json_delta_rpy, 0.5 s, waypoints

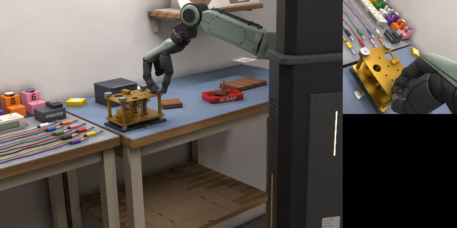R 340 342 112, 0 0 -100, 62 78 0, 11, tips 18 41 148, 32 69 150, 7 73 149, -13 52 67. Base. Camera -1268 537 510, 95 -14 -29, -15 -99 -4

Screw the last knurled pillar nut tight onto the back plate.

{"arm": {"position": {"x": 1.5, "y": 0.1, "z": 0.8}, "rotation": {"roll": -0.2, "pitch": 0.1, "yaw": -18.6}, "grip": 0.00, "thumb": {"thumb_x": 9.7, "thumb_y": 25.6, "thumb_z": -9.8}, "index": {"index_x": -3.4, "index_y": -12.3, "index_z": -4.9}, "middle": {"middle_x": 0.3, "middle_y": -11.2, "middle_z": -4.5}, "ring": {"ring_x": 0.0, "ring_y": 0.0, "ring_z": -0.1}}, "base": {"forward": -0.1, "left": 0.0, "turn_left": 0.0}}
